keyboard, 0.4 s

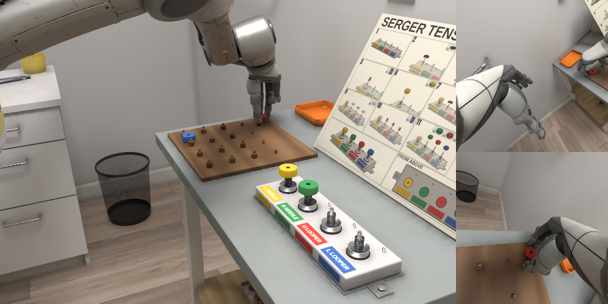R 64 375 1039, 0 100 0, 31 0 95, 37, tips 14 24 134, 26 77 136, 7 77 135, -11 44 71. L -96 135 1252, 0 100 0, -97 0 -24, 104, tips 9 10 133, 25 -112 135, 6 -113 135, -11 -113 131. Base. Camera 1222, -2 41 91, 100 4 0

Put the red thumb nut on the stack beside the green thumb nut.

R> x8 thumb 1 6 0 index 0 -5 0 middle 0 -5 0
